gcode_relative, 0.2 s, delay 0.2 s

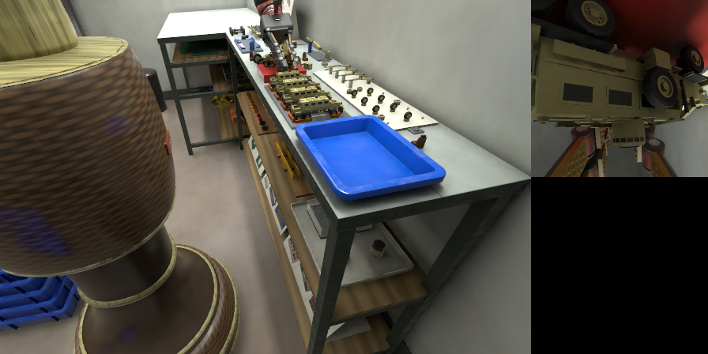R 536 237 836, 1 -85 -52, 100 0 1, 21. Base. Camera 303 -500 1052, 16 77 -62, 97 -23 -4

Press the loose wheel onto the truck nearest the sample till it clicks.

G91 G1 X-5.0 Y-1.6 Z3.0 A0.0 B0.0 C0.0 S9.8
